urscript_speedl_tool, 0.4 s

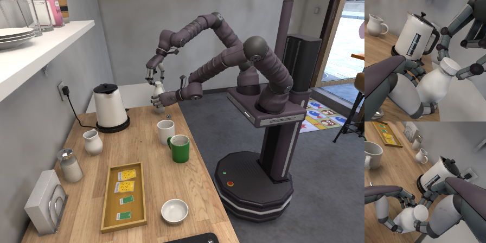R -155 427 1164, 0 100 1, -75 1 -66, 31, tips 16 17 140, 25 63 141, 6 63 140, -9 37 57, -23 36 52. L -150 517 1162, -48 42 77, 85 0 53, 51, tips 14 -12 140, 22 -77 140, 5 -78 140, -12 -74 135, -28 -77 121. Camera 611, -2 51 86, 100 3 0

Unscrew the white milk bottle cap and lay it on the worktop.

speedl(in_tool([0.001, -0.001, -0.001, 0.01, -0.01, -1.75]), a=5) # right
rq_move(220) # right
set_thumb([-0.001, -0.003, 0.000]) # right
set_index([0.000, 0.000, 0.000]) # right
set_middle([0.000, 0.003, 0.002]) # right
set_ring([0.000, 0.000, 0.000]) # right
set_little([0.000, 0.000, 0.000]) # right
speedl(in_tool([0.000, 0.000, 0.001, 0.00, 0.00, 0.00]), a=5) # left
rq_move(175) # left
set_thumb([0.003, 0.000, -0.002]) # left
set_index([0.000, 0.000, 0.000]) # left
set_middle([0.000, 0.000, 0.000]) # left
set_ring([0.000, 0.000, 0.000]) # left
set_little([0.000, 0.000, 0.000]) # left
